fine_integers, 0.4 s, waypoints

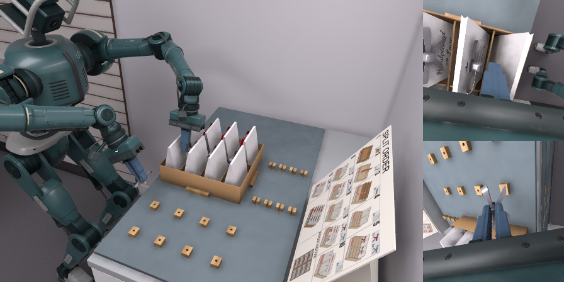R 517 -195 128, 53 -2 -85, -85 1 -53, 7. L 568 -7 128, 0 -26 -97, -100 1 0, 0. Base. Camera 1002 -841 778, -31 77 -55, 92 38 1
51713,-19545,12846,-19003,19209,-5619,747,56812,-678,12793,20719,-20876,2725,0,0,0,0

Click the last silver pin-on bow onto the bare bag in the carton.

48736,-9477,14467,-15938,16035,-9058,673,56840,-676,12788,20724,-20877,2735,0,23,-1,-2
